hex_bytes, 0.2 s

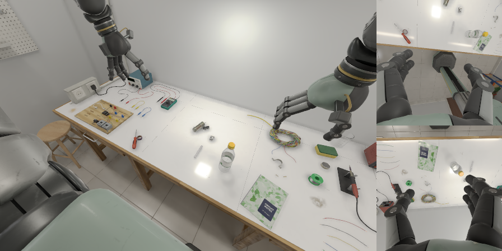R 302 278 274, -1 99 11, -90 -6 44, 105, tips 0 -63 146, 23 60 147, 0 60 147, -23 60 147. L -206 261 521, 25 97 0, 88 -23 -41, 105, tips 0 63 146, 23 -60 147, 0 -60 147, -23 -99 132. Camera 767, 0 71 71, 100 0 0

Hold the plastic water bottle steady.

82F84493975673176C3FC80082880D8007F980B8007F980B8007F980B6EC7069595668D679E4958007D7802800859800800859800800800800
